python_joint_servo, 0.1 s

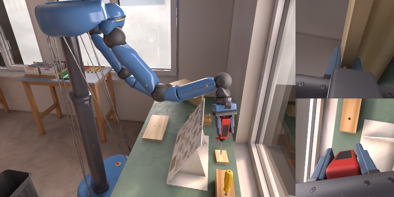R joints 53 36 80 -17 -104 -127, 382 -726 1052, -12 -32 -94, -93 38 -1, 46. L joints -40 24 39 -115 -50 36, 647 -53 933, 100 8 -1, -1 -1 -100, 19. Torso joints 765. Base. Camera -265 -1304 1648, 38 81 -46, 89 -45 -6
right.servo_j([0.927, 0.632, 1.388, -0.304, -1.811, -2.213])
right.gripper.move(0.046)
left.servo_j([-0.692, 0.420, 0.679, -2.003, -0.872, 0.634])
left.gripper.move(0.019)
torso.move(0.765)
base.move(0.000, 0.000, 0.000)

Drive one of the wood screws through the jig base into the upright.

right.servo_j([0.831, 0.577, 1.489, -0.298, -1.854, -2.277])
right.gripper.move(0.036)
left.servo_j([-0.690, 0.418, 0.680, -2.007, -0.874, 0.648])
left.gripper.move(0.000)
